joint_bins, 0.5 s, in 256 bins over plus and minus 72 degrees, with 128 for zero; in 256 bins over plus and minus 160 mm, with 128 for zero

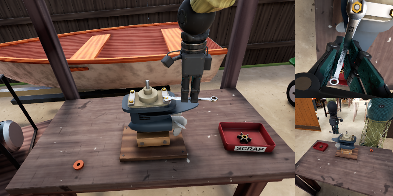R joints 136 40 18 111 -64 -47 -54, 687 -355 256, 2 0 -100, 100 4 2, 13. Torso joints 703. Base. Camera 236 -330 553, 80 20 -56, 20 -98 -7

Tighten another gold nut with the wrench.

136 119 115 138 134 141 187 0 129 128 128 128
